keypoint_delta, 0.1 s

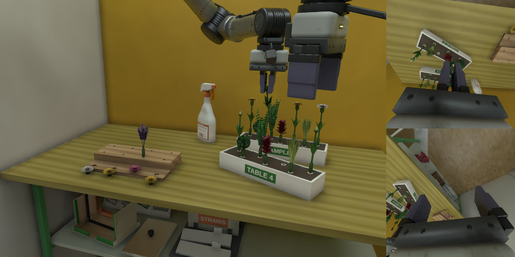R 187 67 463, 0 100 0, -63 0 -78, 94. L 207 128 834, 1 100 2, -92 0 38, 9. Base. Camera 454, 0 28 96, 100 -1 0

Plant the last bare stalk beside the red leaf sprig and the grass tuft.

R500500500 L542475545497499471480499477 B500500500
